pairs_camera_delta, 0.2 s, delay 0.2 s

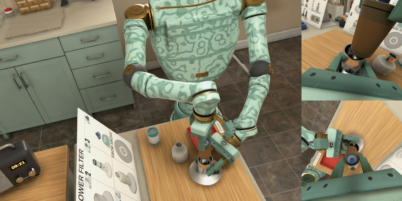R 181 139 967, 13 74 66, -50 62 -60, 43. L 192 237 1038, -73 68 -6, -53 -51 67, 54. Base. Camera 947, -14 -73 -67

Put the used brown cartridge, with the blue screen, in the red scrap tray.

R: position x=-1 y=-58 z=+65 rotation rx=+0.2 ry=-0.1 rz=+0.1 grip=-10 | L: position x=+0 y=-1 z=+0 rotation rx=-0.2 ry=+0.0 rz=+0.0 grip=-10 | base forward=+0 left=+0 turn_left=+0.0
